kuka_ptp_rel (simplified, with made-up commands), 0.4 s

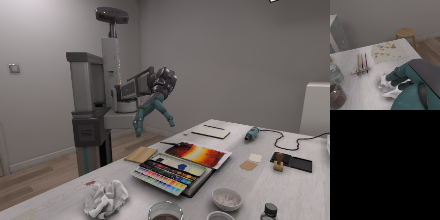R joints 66 101 103 142 73 -61, 229 -685 209, 27 -61 -75, -96 -25 -14, 93, tips 15 -10 122, 21 103 119, 4 105 123, -13 105 119, -28 102 98. Torso joints 504. Camera 211 -1247 383, 9 98 -20, 100 -9 0

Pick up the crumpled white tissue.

PTP_REL {A1 5.86, A2 -4.16, A3 27.5, A4 -1.42, A5 3.03, A6 -3.90}
